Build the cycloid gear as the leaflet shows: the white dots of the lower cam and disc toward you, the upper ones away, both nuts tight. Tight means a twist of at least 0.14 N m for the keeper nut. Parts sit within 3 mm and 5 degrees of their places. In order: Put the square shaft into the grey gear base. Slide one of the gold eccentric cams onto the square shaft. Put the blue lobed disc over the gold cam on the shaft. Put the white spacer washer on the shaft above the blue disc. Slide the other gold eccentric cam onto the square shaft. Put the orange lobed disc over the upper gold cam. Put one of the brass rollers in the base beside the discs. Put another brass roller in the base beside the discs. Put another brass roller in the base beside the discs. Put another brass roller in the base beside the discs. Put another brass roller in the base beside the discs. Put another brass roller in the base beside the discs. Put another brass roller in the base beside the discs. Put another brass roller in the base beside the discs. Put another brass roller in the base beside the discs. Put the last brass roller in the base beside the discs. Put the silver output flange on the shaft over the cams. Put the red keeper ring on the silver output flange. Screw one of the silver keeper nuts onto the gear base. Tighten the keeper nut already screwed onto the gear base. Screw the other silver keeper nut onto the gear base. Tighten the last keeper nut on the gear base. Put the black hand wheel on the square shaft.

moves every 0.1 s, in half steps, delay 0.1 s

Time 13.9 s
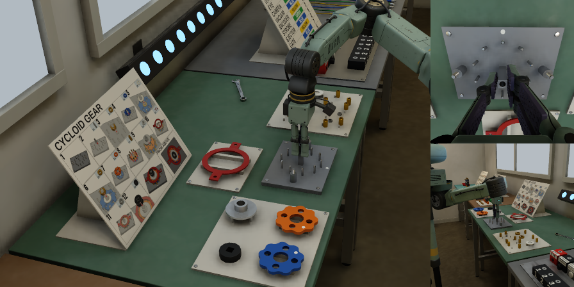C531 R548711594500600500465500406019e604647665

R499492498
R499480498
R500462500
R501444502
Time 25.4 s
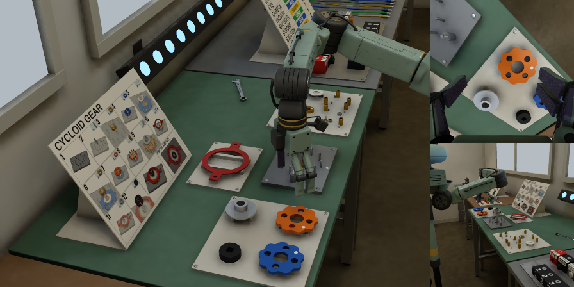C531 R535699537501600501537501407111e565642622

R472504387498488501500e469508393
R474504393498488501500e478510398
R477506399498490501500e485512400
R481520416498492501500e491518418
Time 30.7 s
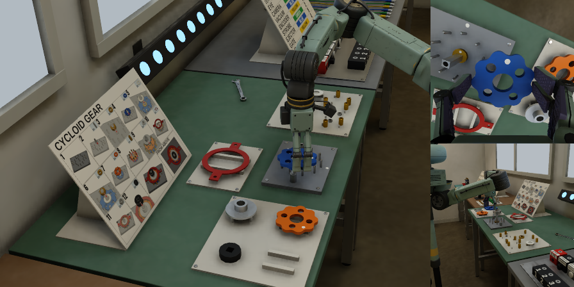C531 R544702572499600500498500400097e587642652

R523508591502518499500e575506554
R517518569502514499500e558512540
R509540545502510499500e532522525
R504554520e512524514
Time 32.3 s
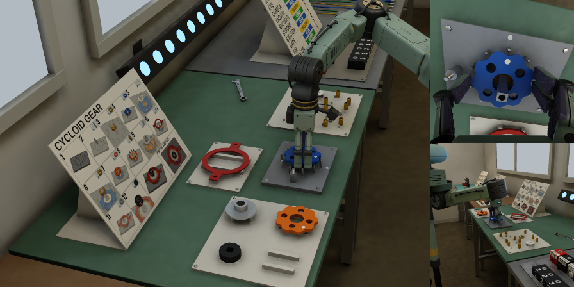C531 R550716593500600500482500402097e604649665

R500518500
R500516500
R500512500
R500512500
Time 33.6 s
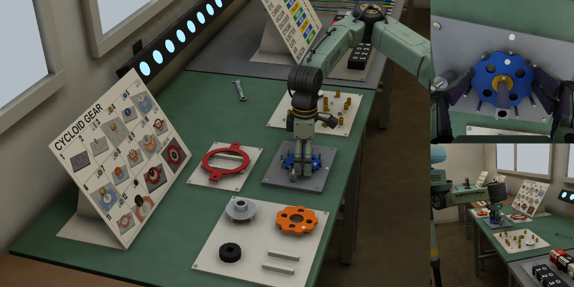C531 R550722593500600500482500402105e603653666

R500480500
R500458500
R500436500e507466496
R501424502e512458495
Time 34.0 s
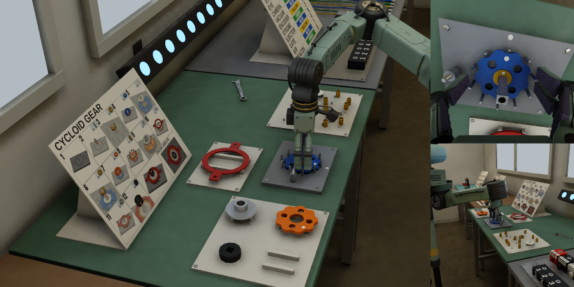C531 R550715593500600500482500402105e604651666

R500420503e512462495
R503436516500502500460e520474502
R508464540500504500460e534492513
R514486569499508498460e559504526
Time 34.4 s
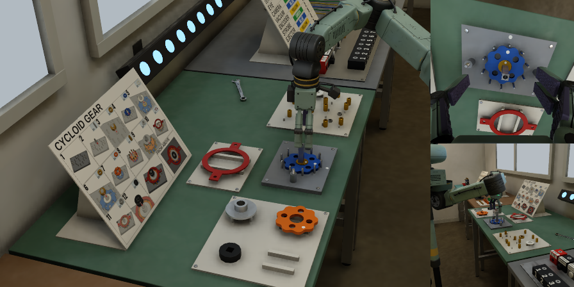C531 R550700596499600500481500402103e607643665

R518496592499510498460e580508532
R522498605502512499463
R525500613502514499500
R525500613500514500500
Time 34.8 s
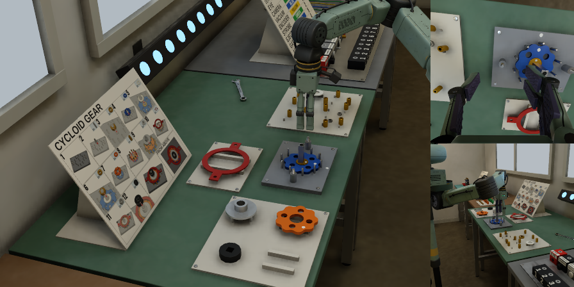C531 R555699617500600500473500404070e623645672

R524500614501512502500e583514514
R522500612502512499500e576508509
R524502614502514499500e566510504
R524502614502514499500e559512502
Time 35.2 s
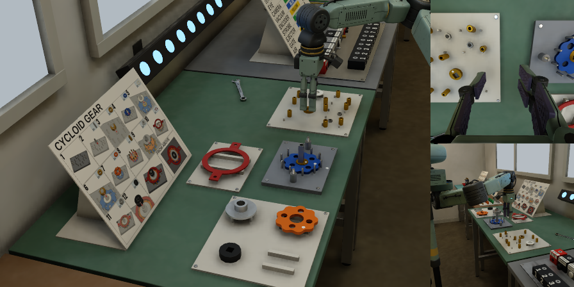C531 R560699642500600499463499407055e642649675

R524500614503514500500e552510500
R524498611503514500500e546506498
R525500615502514499500e537506497
R524500614502512499500e527506498
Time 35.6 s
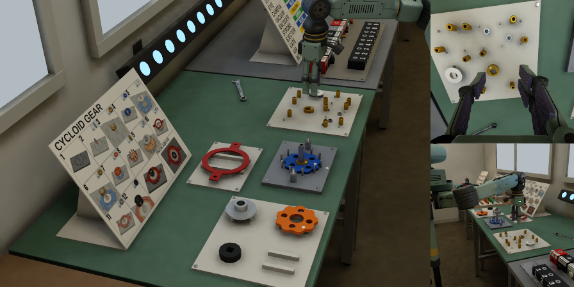C531 R566699667500600500453500411055e654651675

R522500612503512500500e520506499
R521506601501512502500e513508500
R517516585500510500500e506510500
R511534559502506499500e504516502
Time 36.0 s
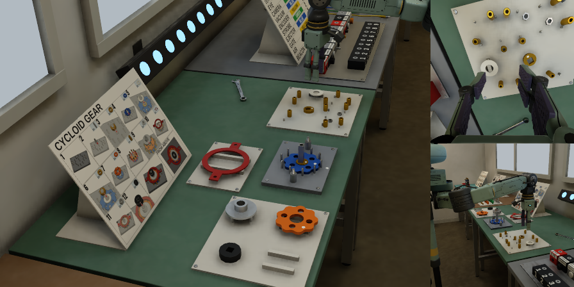C531 R571700690500600499446499416055e659653675

R505554530503504500500e505528503
R499556508e503526503
R498546501
R499526498
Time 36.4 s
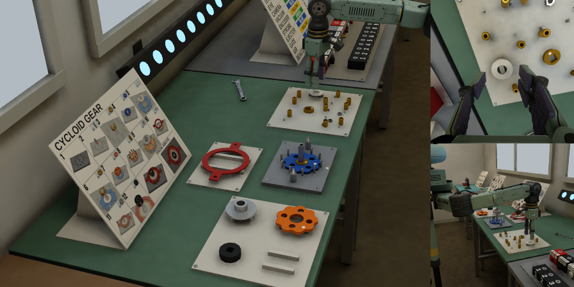C531 R573711696500600500444500417055e660658675

hold
hold
R500500500
hold
R500504500
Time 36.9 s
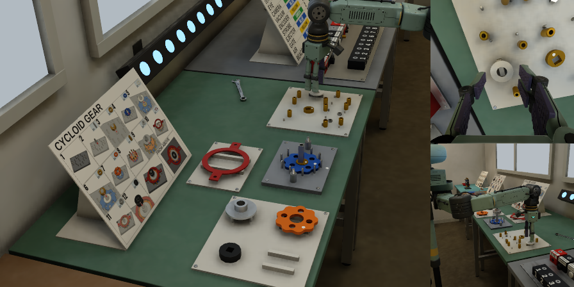C531 R572713696500600500444500417055e660660675

R500512500
R500518500
R500524500
R500522500
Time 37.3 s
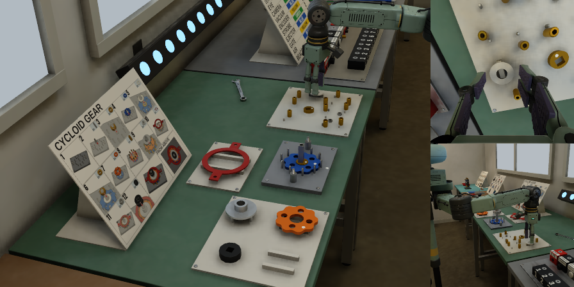C531 R572716696500600500444500417055e660661675

R500516500
R500508500
hold
hold
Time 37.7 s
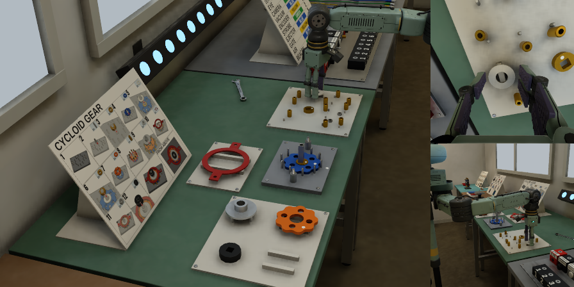C531 R572719696500600500444500417055e660664676

R500500500500500500481
hold
hold
hold
hold
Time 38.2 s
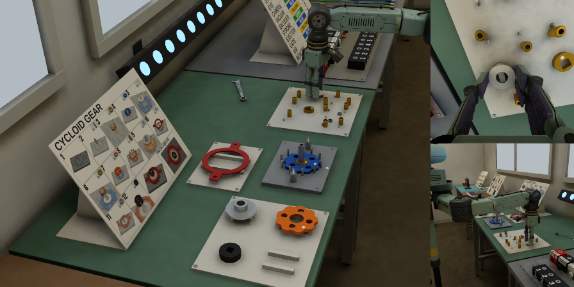C531 R572719696500600500444500417043e660664676

hold
hold
hold
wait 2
R500486500
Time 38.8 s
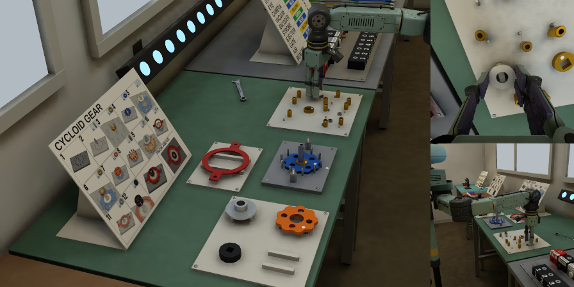C531 R572719696500600500444500417043e660664676

R500470500
R500446500e496468498
R499426496e495456497
R496426480e496458495
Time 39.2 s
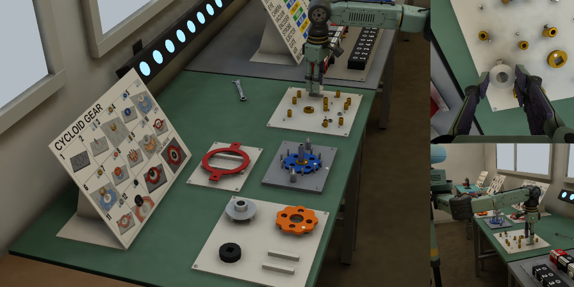C531 R572712696500600500444500417043e660660675

R490440461
R483464431
R478484406e489484499
R476494395e482486500
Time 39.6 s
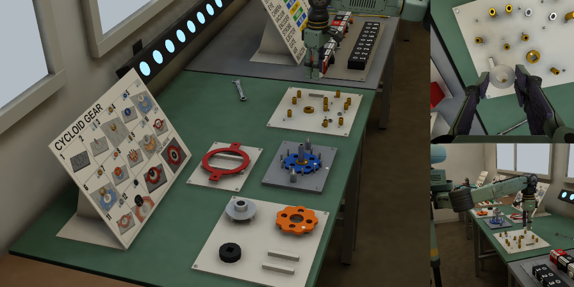C531 R570699687500600500444500417043e659653675

R475496390e474488501
R473496389e467490502
R473496389e459488501
R475496387e453488501
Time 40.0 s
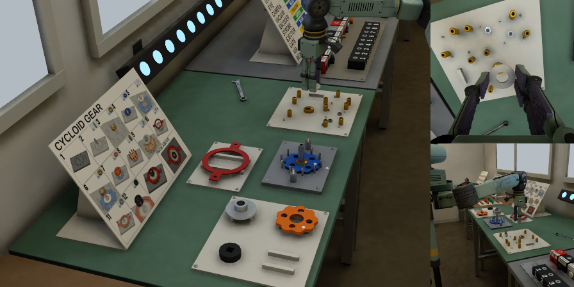C531 R565698664500600501444501417043e653650675

R475496387e445482497
R475496390e438482495
R473496392e433480492
R473496389e425478486
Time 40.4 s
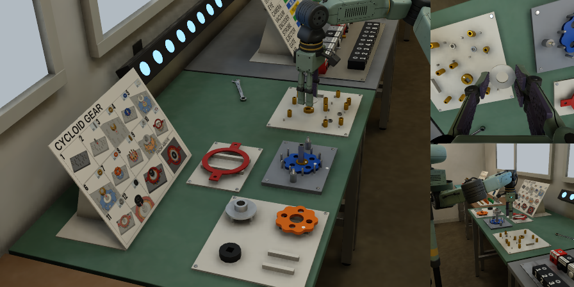C531 R559697639500600501444501417043e641646674

R473494386e418478481
R473494389e417478476
R473496389e413476469
R477498399
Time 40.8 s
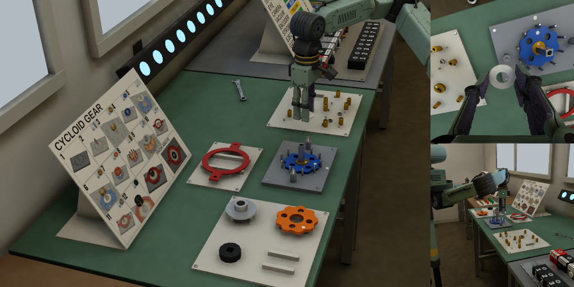C531 R553696614500600501444501417043e623640670

R479500410
R484516438
R492532462
R498536486
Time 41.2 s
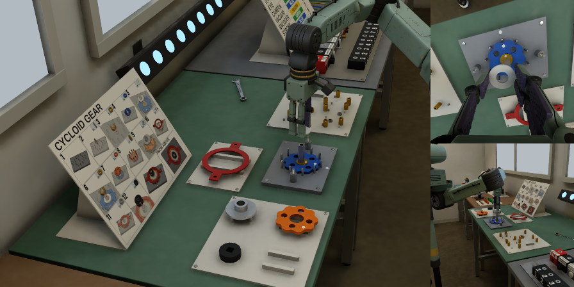C531 R548697596500600501444501417043e607638663

R499530496e496508501
R498516501
hold
hold
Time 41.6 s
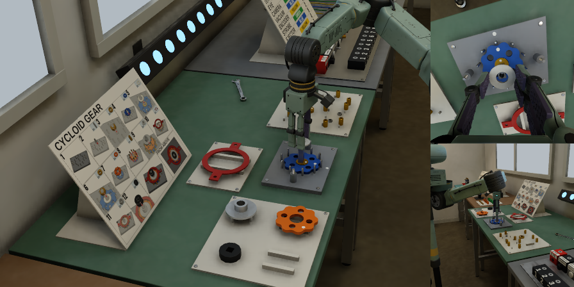C531 R548703594500600500444500417043e605639663

R500500500
hold
R500506500
R500512500
R500514500
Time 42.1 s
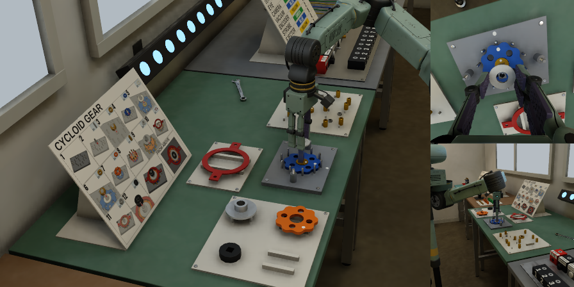C531 R548704594500600500444500417043e605640663

R500516500
R500526500
R500538500
R500544500
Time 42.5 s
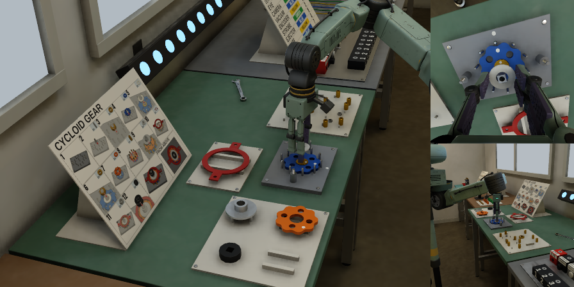C531 R548708594500600500444500417043e605642664

R500542500
R500532500e496510501
R500520500e497504500
hold
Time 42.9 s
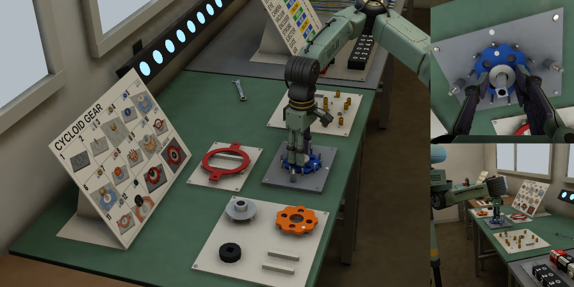C531 R548717594500600500444500417043e603646664

R500502500
R500500500
hold
R500500500500500500514
R500500500500500500507
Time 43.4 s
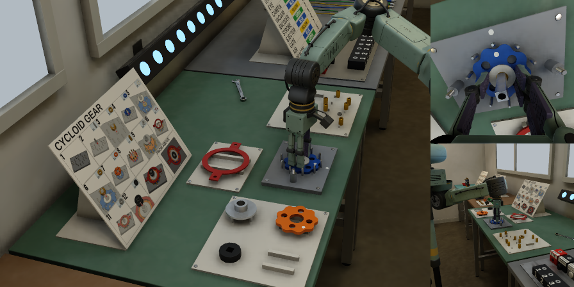C531 R548718594500600500444500417043e603646664

hold
hold
R500498500
R500486500
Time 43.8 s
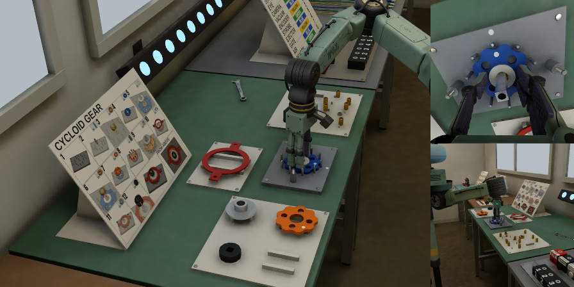C531 R548718594500600500444500417050e603646664

R500472500
R500448500
R500430500e510466494
R501430504500502500500e515460493
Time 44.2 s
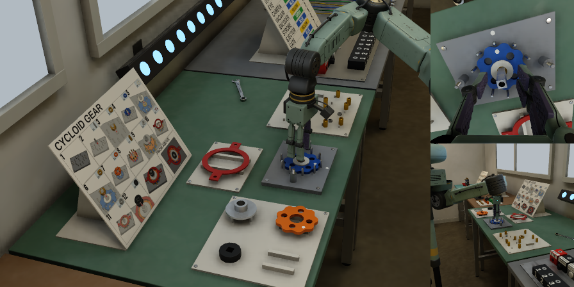C531 R548709594500600500444500417050e604644664

R502440511500508500495e520470499
R506462532502520499500
R510486557502534499500
R515498585500548500500e567516532
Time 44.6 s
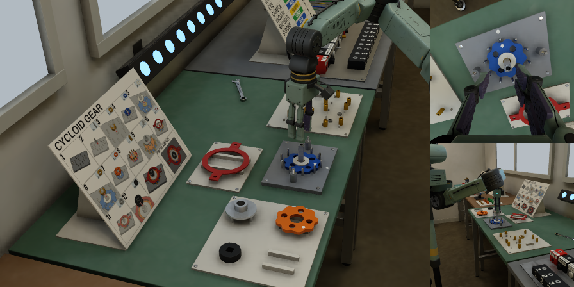C531 R549698599500600501435501424045e609637664

R519502602500560500500e578532539
R522502612500566500500
R521502614500568500500
R521502611500566500500
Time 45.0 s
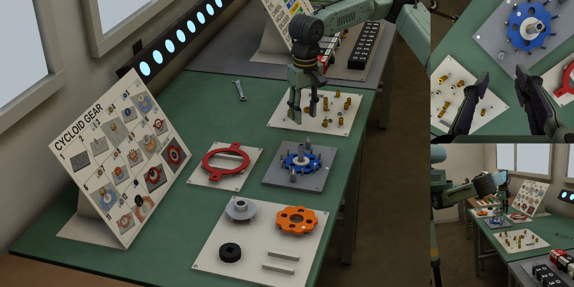C531 R553698621500600500408500461045e626641671

R522502612502566499500e573492506
R522502615502566499500e569488501
R521502611500564500500e557492499
R520502612500566500500e550494497
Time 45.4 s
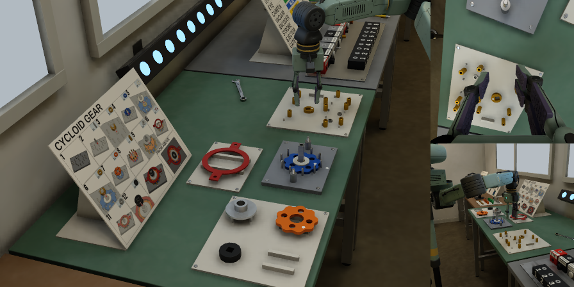C531 R558699646500600500401500510045e643641673

R520502609503564500500
R518512592503554500500
R513524571502542499500
R505544540502524499500
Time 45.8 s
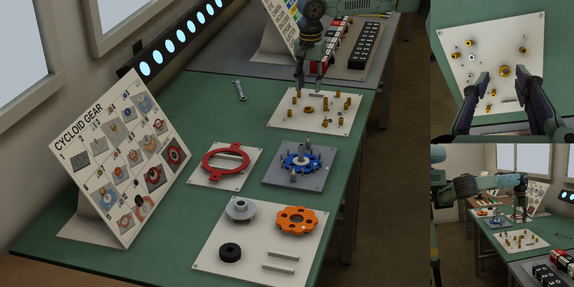C531 R562701668500600500415500552045e652641672

R503558519503510500500e502520506
R501552504501502502500e501516504
R500534500
R500518497
